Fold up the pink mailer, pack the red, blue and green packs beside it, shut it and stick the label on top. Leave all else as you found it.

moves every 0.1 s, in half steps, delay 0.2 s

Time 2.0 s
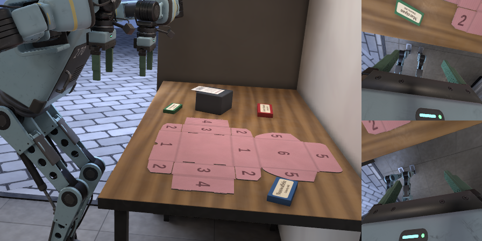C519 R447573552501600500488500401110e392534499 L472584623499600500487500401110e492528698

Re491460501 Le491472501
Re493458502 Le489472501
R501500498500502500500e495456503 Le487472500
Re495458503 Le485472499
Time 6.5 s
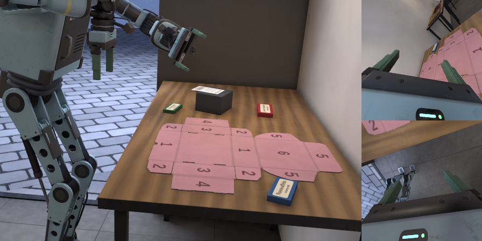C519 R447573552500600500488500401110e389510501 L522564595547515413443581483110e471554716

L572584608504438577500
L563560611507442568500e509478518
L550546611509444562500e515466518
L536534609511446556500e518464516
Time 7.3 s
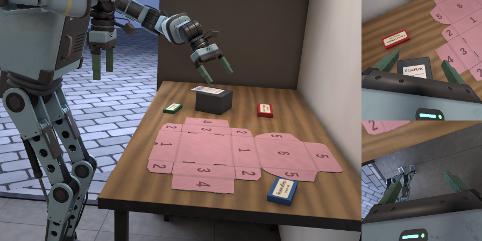C519 R447572552501600500488500401110e389510501 L544589641553578467436511424110e474546724

L479498577510462541500e508472513
L473492569508466539500e506474513
L470488560509468537500e507478511
L470488553508472532500e505480510
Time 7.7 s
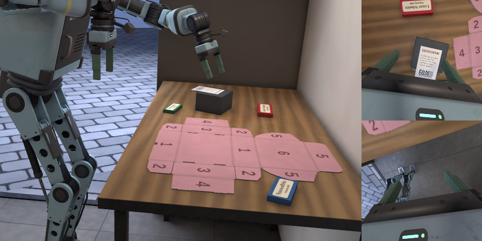C519 R447572552500600500488500401110e389510501 L539589658532594486459500409110e475541727

L472486548508476528500e505482510
L472482539506480525500e504482508
L474486534507482523500e503488505
L481482527507486517500e503486505
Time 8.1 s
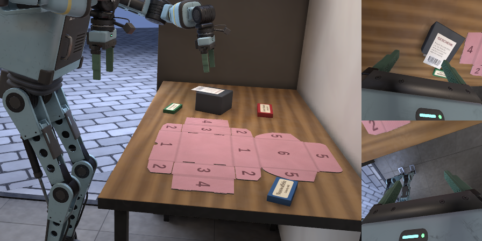C519 R447573552500600500488500401110e389510501 L532586668512599495477498403110e476537730

L482488522504490514500
L487490515503492511500
L492494510
L497498503501498503500
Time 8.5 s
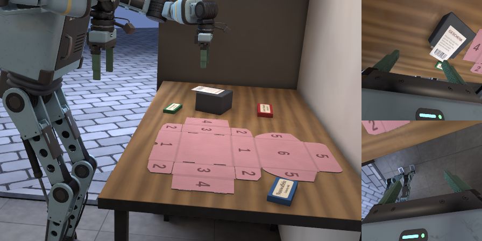C519 R447573552500600500488500401110e389510501 L528583673501600499487500401110e477535731

hold
hold
hold
hold
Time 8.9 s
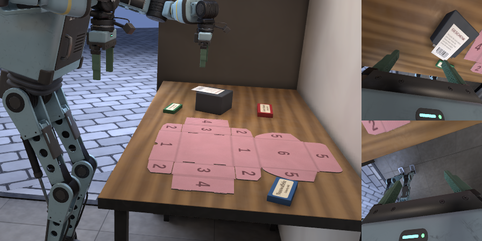C519 R447573552500600500488500401110e389510501 L528583674500600500487500401110e477535731

B500497500
B500494501
L499498497 B500491502
B500488502
B500485502
B500482502
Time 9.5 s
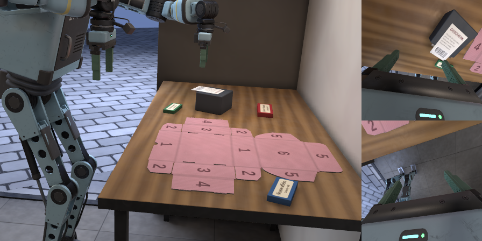C519 R447573549500600500488500401110e389510497 L527583671500600500487500401110e476535728

B500479503
B500476503
B500474504
B500472504
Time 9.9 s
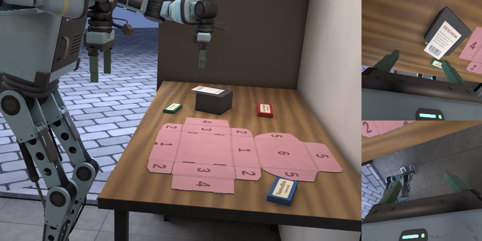C519 R447572542500600500489500401110e389510488 L526583664500600500488500401110e474535720

B500470504
B500468504
B500466505
B500464505
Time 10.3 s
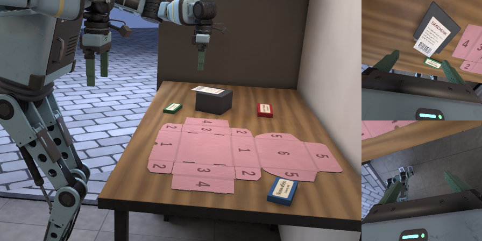C519 R446572530500600500490500400110e390510476 L524583653500600500489500401110e472535708

B500463505
B500462506
B500461506
B500461506
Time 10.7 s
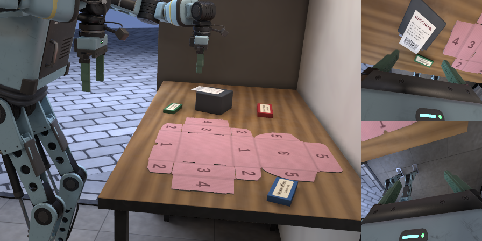C519 R446573515500600500492500400110e390510460 L522583640500600500491500400110e469535693

B500461505
B500461505
B500461506
B500462506
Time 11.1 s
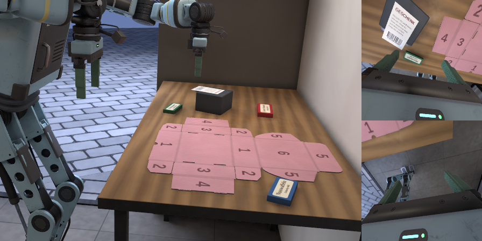C519 R446573499500600500493500400110e391510443 L520583625500600500493500400110e466535678

B500462505
B500464505
B500465505
B500466505
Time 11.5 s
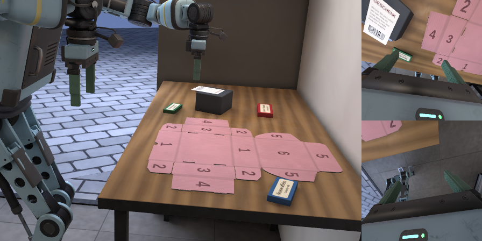C519 R447573484500600500495500400110e393510427 L518583611500600500494500400110e463535663

B500468504
B500470504
B500472504
B500475504
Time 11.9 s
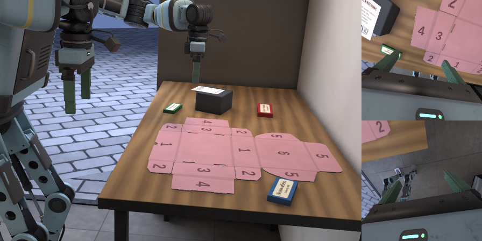C519 R447573470500600500496500400110e394510413 L517583598500600500496500400110e461535650

B500477503
B500480503
B500483503
B500486502
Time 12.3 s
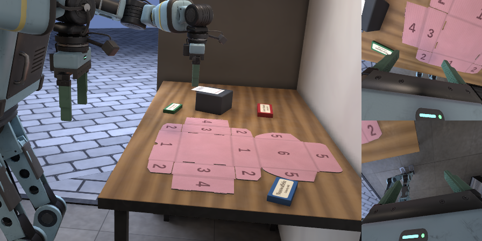C519 R448573460500600500497500400110e395510403 L516583589500600500497500400110e460535640

B500488501
B500491501
B500495501
hold
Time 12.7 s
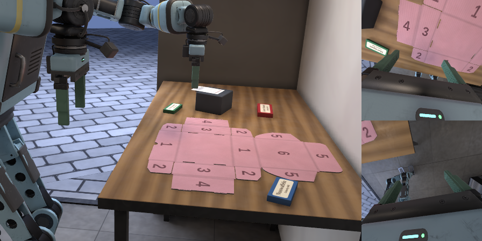C519 R448573454500600500498500400110e396510398 L516583584500600500497500400110e459535635

hold
hold
hold
hold
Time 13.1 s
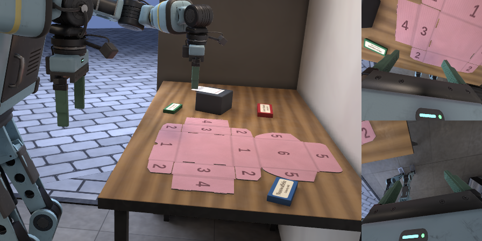C519 R448572454500600500498500400110e396510397 L516583584500600500497500400110e459535635

hold
hold
R532518525500500500486 L500516500500500500484
R564538548500500500472 L503534499500500500467
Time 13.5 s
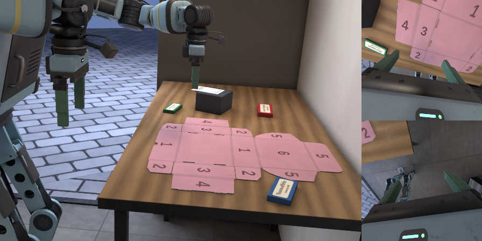C519 R448573454500600500498500400110e396510397 L516583584500600500497500400110e459535635

R577548561 L504544499
R575546560500500500477 L504540501500500500473
R573544560 L500538500
R574544558501502498485e591510555 L500538500500500500481
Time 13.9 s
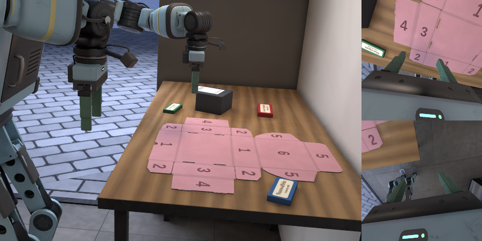C519 R461580464500600500498500400075e418511404 L516590583500600500498500400070e458538634

R574546558 L500540500
R576546558500500500486 L503540499500500500482
R576546558 L503540499
R574544558501500498485 L501540498500500500482
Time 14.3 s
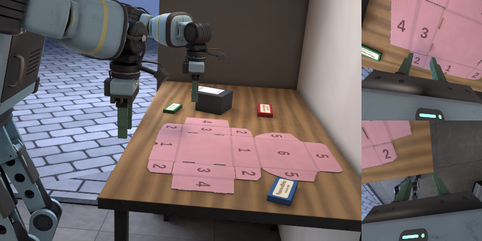C519 R477590477500600500497500400046e437515417 L516598583500600500498500400037e458542632

R574544558 L500538500
R574544558501500498485 L500538500500500500486
R574546558500500500500e550526584 L503538499
R572546557500500500489 L503538499
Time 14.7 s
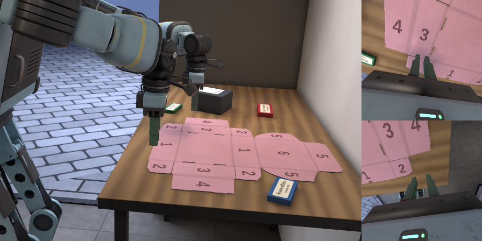C519 R493600489500600500498500400017e450522433 L517607583500600500498500400005e457546630

R565548551 L500536500
R550552540 L500536500
R530550523 L500532500
R514548509 L500532500
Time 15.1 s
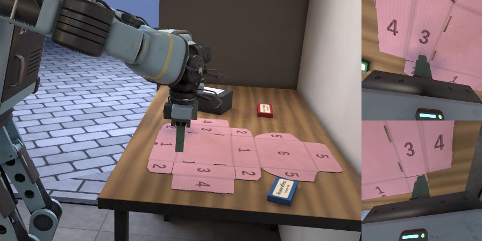C519 R509612502499600499498499400000e458529451 L517616583499600500498500400000e456549628

R504546499 L500534500
R501542498 L500532500
R501526498 L500518500
hold
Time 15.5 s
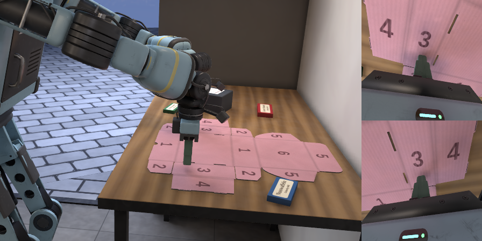C519 R511621503500600499498499400000e458535457 L517622583499600500498500400000e455551625

hold
R488512498 L482516496e494504517
R476514496e496498480 L468516496e489508528
R464516495e494496475 L454516493
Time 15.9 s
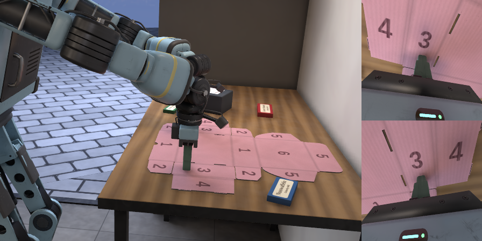C519 R511623503501600500498500400000e458536456 L517622583500600500498500400000e455551626

R458516493 L450516492499502502500
R456516492 L450516492
R459516491 L452516493
R459516491 L451516495
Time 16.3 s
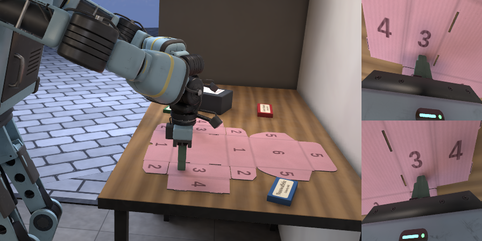C519 R505623502501600500498500400000e457534451 L510622582502600500497500400000e452552633

R457516490 L451516495
R457516490 L449516494
R457516490 L449516494
R457516490 L449516494
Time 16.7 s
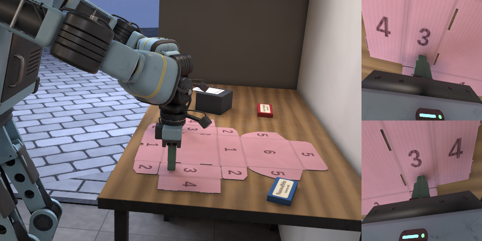C519 R498623501501600500498500400000e455533446 L501622581502600500497500400000e449554637

R457516490 L449516494
R457516490 L451516495
R457516490e490500484 L449516494
R459516491e492498487 L451516495
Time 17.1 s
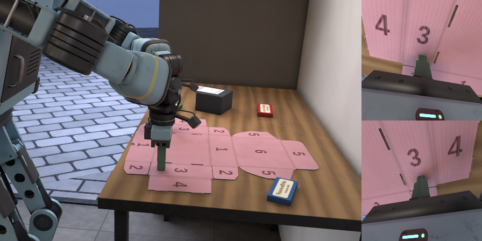C519 R492623500501600500498500400000e453533441 L494622580502600500497500400000e446556641

R459516491 L453516495
R469516492 L465516497
hold
hold
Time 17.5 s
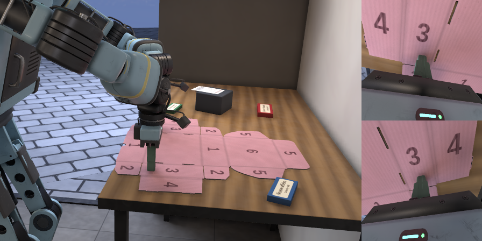C519 R486623499502600500498501400000e451532439 L486622579502600500497500400000e444556643

hold
R498482508499490504518 L495482509e502486513
R507452523499480504533 L499454521499500504500e504474527
R534450551500476500500 L521450545498498499500e496468537
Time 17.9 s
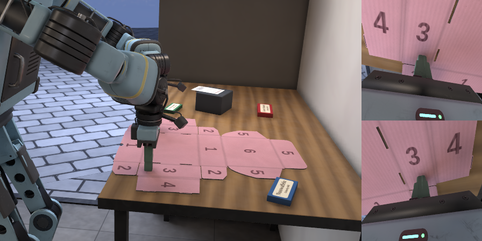C519 R484622500500600500501500400000e452532439 L484621579500600500497500400000e444556644

R546480572500476500536 L529478566497498501500e487472540
R554500581500476500500 L533496578
R556502581500478500522 L535496579497500501500
R554502581499478502500 L534496576
